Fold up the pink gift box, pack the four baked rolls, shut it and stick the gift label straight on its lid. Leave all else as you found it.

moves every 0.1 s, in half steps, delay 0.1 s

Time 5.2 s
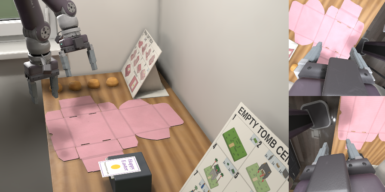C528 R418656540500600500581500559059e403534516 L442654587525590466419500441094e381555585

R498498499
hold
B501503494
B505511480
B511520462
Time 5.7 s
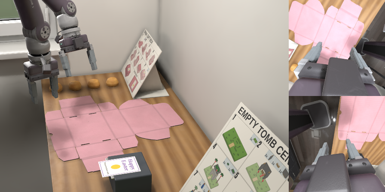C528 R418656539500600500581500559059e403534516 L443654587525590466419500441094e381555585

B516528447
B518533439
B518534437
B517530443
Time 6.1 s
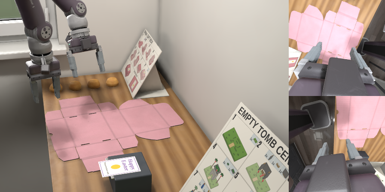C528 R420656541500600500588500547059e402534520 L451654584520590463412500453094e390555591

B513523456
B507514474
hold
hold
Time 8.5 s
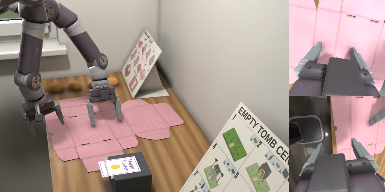C528 R415690550511595529588477541092e415567539 L463704583515590460406500465094e413596599

Re502506499 L479508492
L465508485
L456510480
L452510479500500500500
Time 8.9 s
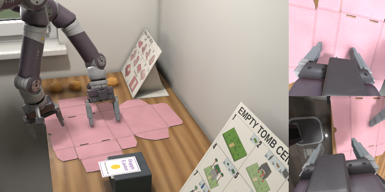C528 R415692551511594531588476541092e415569539 L461703582515590460406500465093e411595598

L454510480
L458510481
L467510486
L476512489
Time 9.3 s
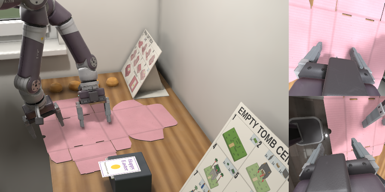C528 R415692551511594531588476541092e415569539 L453703579515590460407500464093e409591597

hold
hold
R499500498500498500500 L494510498
R499500496 L494508498
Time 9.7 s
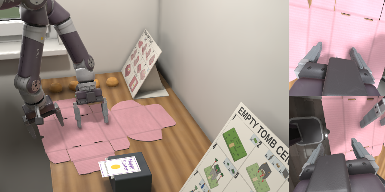C528 R415692551511594531588476541092e415569539 L451704578515590460407500464093e409591596

R499498496 L487508496
L477508493
L474508490
L474508490
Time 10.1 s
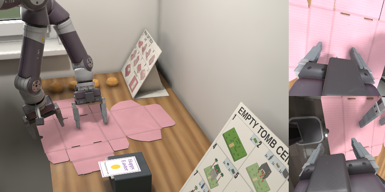C528 R415692550511594531587476542092e416569539 L449703578515590460407499464093e408590596

L484510491
L491512495
hold
hold
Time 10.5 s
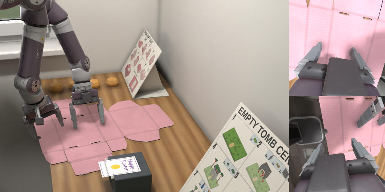C528 R415692550511594531587476542092e416569539 L447704577515590460407500464093e407589596

hold
R500512500 L496514499
R502526501
R504548499 L498516501
R506562500
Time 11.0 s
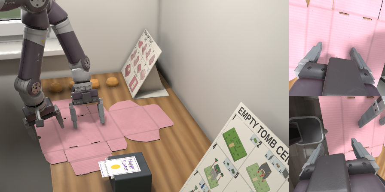C528 R415695550511594531587476542092e417572539 L447704577515590460407499464093e408590596

R510550503
R513524506
R515504507
R513496506
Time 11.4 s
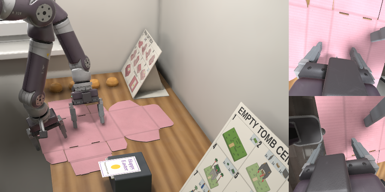C528 R417704550511594531588476542092e420582540 L447704577515590460407499464093e408590596

R507490504
R505482504
R505476504
R505470504
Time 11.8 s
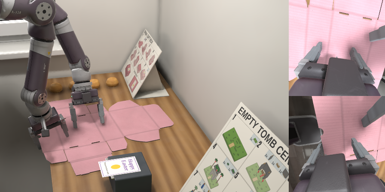C528 R418703551510594531588477542092e420580540 L447704577515590459407499464093e408590596

R507464504
R513460506
R519460508
R524462511502500501495
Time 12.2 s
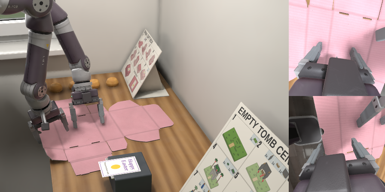C528 R419697551510594531588476542093e419573538 L447704577515590459407499464093e408590596

R528466512500500500500
R530472513496500501485
R527484514495500503500 L496516499
R492506498502500499500 L500500500500500500500
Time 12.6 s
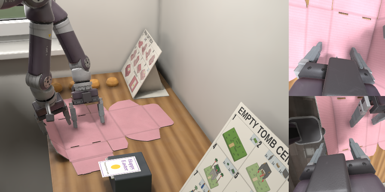C528 R423690553509595530588478542078e419566536 L447703577515590460407499464094e407590597

hold
hold
R499496502
hold
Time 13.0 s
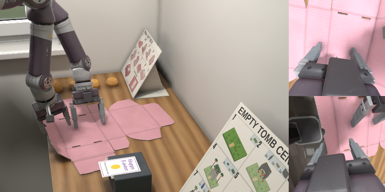C528 R422691552509595530588478542078e419567536 L448703578515590459407499464094e407589596

R498498499500500500466 L496502499
R500498500 L498506499
L498510499
L496512499
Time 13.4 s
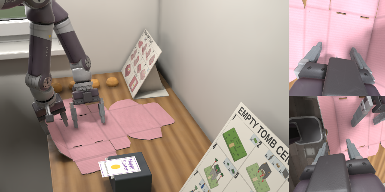C528 R422691552509595530588478542045e419567536 L448703578515590460407499464094e408590596

R503498503501498498534 L496514499
R506492508503494497500
R510486509503494497500
R514484508
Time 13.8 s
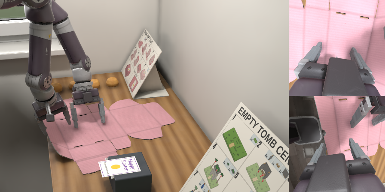C528 R423691553510594531587477544078e419566536 L448704578515590459407499464094e408590597

R521484508
R524486509498500501500
R524490509493500502494
R524494511491502502500
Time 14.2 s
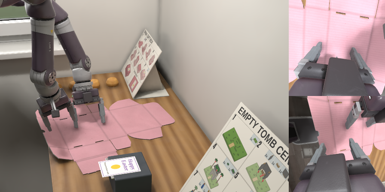C528 R427687555510594532586476545078e419563535 L448704578515590459407499464094e408590597

R522500511490502499490
R520504510490502497500
R521508508491502495490
R519512508493502494500
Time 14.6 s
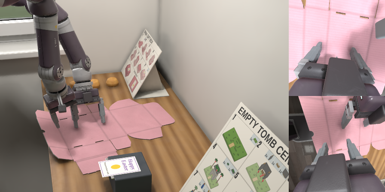C528 R431687557510596525587479545062e419563537 L448704578515590459407499464094e408590597

R517514507494502492493
R519514508493502489500
R519512508495502490500
R517512507496502493500
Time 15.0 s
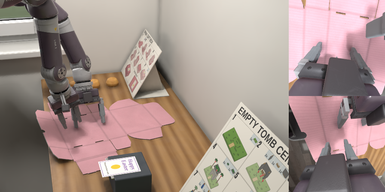C528 R435690558515597521586477545045e417566538 L448704578515590459407499464094e408590597

R515510507497502495500
R513508506497502495500
R509506505497502497500
hold
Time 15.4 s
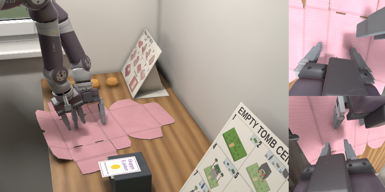C528 R439693560520596517586474544045e417569540 L448704578515590459407499464094e408590597

R496496499
R483482493498500501500
R465468483492500506500
R444456471486502512500
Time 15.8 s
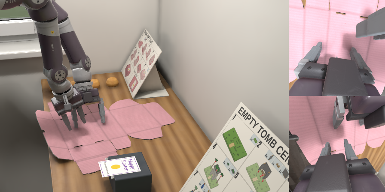C528 R438692559520597516586475544045e416568540 L448704578515590459407499464094e408590597

R439458453483504516500
R451474427485504514500
R466490404490506514500
R476498393494508513500
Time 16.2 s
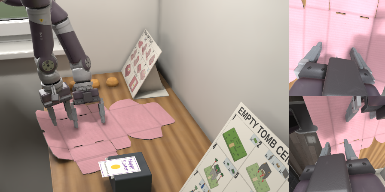C528 R427684550512599506589487545045e413558539 L448704578515590459407499464094e408590597

R480502392494508513500
R480504394495506511500
R481520411495506511500
R487546440496504507500
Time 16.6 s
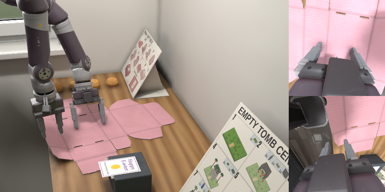C528 R423684529504600502591496541045e415557524 L448704578515590459407499464094e408590597

R495560469
R497550489
R499532498
R500514500
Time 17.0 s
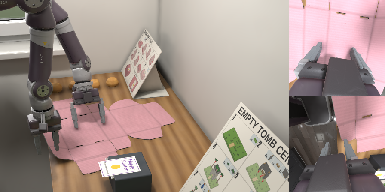C528 R421694520500600501592500539045e422567521 L448704578515590459407499464094e408590597

hold
hold
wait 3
R501500502
hold
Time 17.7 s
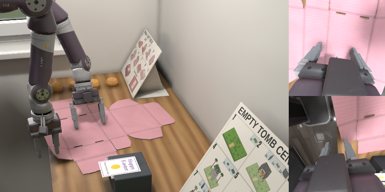C528 R421696520500600500592499539045e423568521 L448704578515590459407499464094e408590597

hold
hold
R497498510502500501500
R495500524507498498505
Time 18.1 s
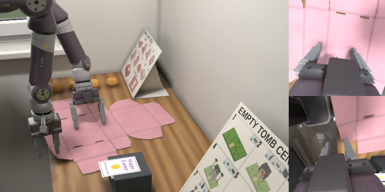C528 R421696520501600500592499539045e423569521 L448704578515590459407499464094e408590597

R491500545514494496500
R485500564521490494505
R483500576525490493500
R483500578527490493505
